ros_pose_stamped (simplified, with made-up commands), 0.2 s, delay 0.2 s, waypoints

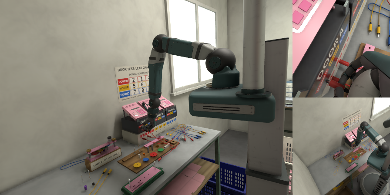R 574 -76 106, 55 48 -68, -13 -76 -64, 0, tips 19 36 106, 19 56 108, 7 45 63. Camera -76 733 527, 58 -79 -18, -81 -57 -10
pose: {position: {x: 0.5739, y: -0.0757, z: 0.1063}, orientation: {x: -0.903, y: 0.160, z: -0.250, w: 0.309}}
gripper: {position: 0.0002}
thumb: {thumb_x: 0.0187, thumb_y: 0.0356, thumb_z: 0.1060}
index: {index_x: 0.0193, index_y: 0.0565, index_z: 0.1084}
middle: {middle_x: 0.0066, middle_y: 0.0452, middle_z: 0.0625}

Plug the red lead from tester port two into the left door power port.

pose: {position: {x: 0.5776, y: -0.0771, z: 0.1061}, orientation: {x: -0.903, y: 0.160, z: -0.251, w: 0.309}}
gripper: {position: 0.0000}
thumb: {thumb_x: 0.0201, thumb_y: 0.0439, thumb_z: 0.1020}
index: {index_x: 0.0206, index_y: 0.0474, index_z: 0.1023}
middle: {middle_x: 0.0066, middle_y: 0.0452, middle_z: 0.0623}
